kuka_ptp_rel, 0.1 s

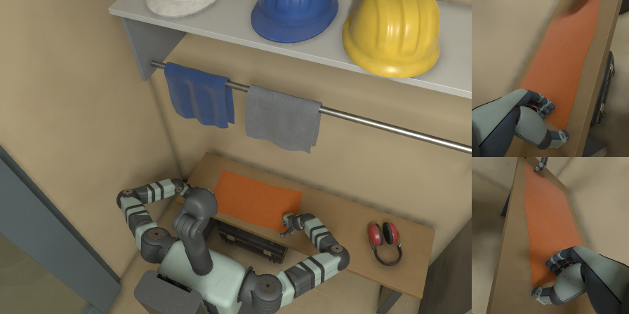R joints 76 40 76 90 36 11 -92, 509 -135 469, -9 -8 -99, 70 71 -12, 41, tips 12 13 105, 18 66 105, 4 66 105, -10 67 102. L joints 62 63 92 99 38 18 -91, 479 276 469, -11 5 -99, -90 41 12, 41, tips 13 -13 104, 17 -66 105, 4 -67 105, -10 -67 103. Torso joints 441. Camera -287 -379 2149, 51 31 -80, 43 -90 -8

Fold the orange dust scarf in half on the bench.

R: PTP_REL {A1 -1.07, A2 -0.11, A3 1.11, A4 -0.67, A5 0.29, A6 0.13, A7 -0.84}
R: GRIP(41.5)
L: PTP_REL {A1 -0.24, A2 -0.32, A3 -0.17, A4 -0.56, A5 -0.40, A6 -0.11, A7 -0.27}
L: GRIP(41.7)
